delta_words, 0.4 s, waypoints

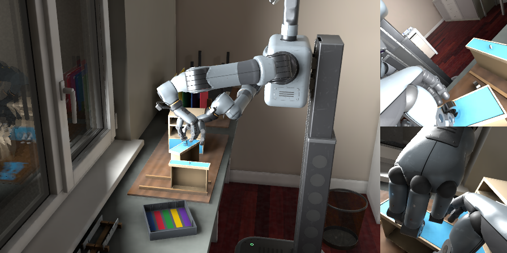R 17 837 1914, -18 93 -31, -88 -1 48, 70, tips 17 3 123, 27 89 125, 6 90 124, -13 40 67. L -9 803 1867, 0 100 1, -93 -1 37, 25, tips 17 -26 123, 25 -67 125, 6 -67 124, -13 -40 67. Base. Camera 967, 0 37 93, 100 -1 0

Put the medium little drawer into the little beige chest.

R right 6 up 44 away 17 tipaway 1 open 1t500500500i500500500m500500500r500500500 L left 1 up 32 ccw 4 open 33t500518500i502481500m500481500r500500500 B500500500
